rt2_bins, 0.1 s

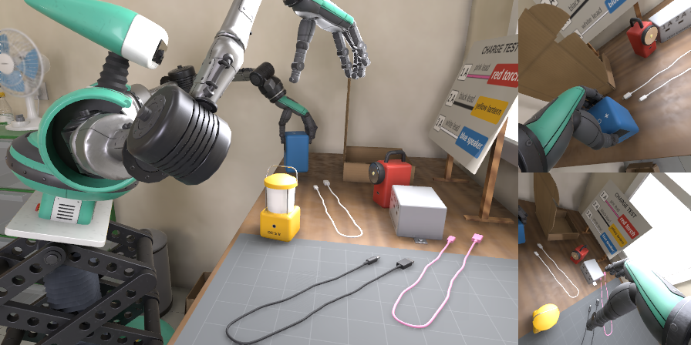R 502 -323 336, 5 5 -100, 100 6 6, 96, tips 15 -12 123, 21 106 124, 4 106 125, -13 107 122, -28 104 102. L 629 71 131, 0 0 -100, -95 31 0, 64, tips 16 -8 125, 21 -87 125, 4 -88 125, -13 -87 122, -27 -87 109. Base. Camera 183 -909 351, 30 91 -29, 95 -32 -1

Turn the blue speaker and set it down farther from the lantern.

0 128 128 128 128 128 128 0 128 128 128 128 128 128 128 128 128 128 128 128 128 128 128 130 133 128 128 128 141 123 128 128 128 128 128 128 128 128 128 128 128 128 128 128 128 128 128 128
